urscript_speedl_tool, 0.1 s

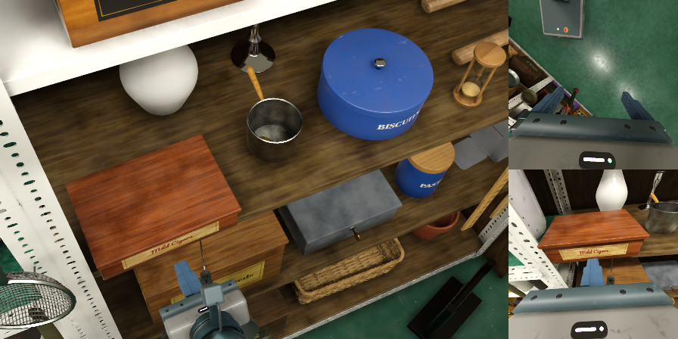R -66 855 351, -38 40 83, 91 0 42, 0. L -96 625 -411, 0 100 0, -35 0 -94, 110. Camera 905, 4 85 53, 100 -5 0

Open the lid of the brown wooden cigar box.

speedl(in_tool([-0.001, 0.009, -0.003, 0.00, 0.00, 0.00]), a=5) # right
rq_move(255) # right
speedl(in_tool([0.000, 0.000, 0.000, 0.00, 0.00, 0.00]), a=5) # left
rq_move(0) # left
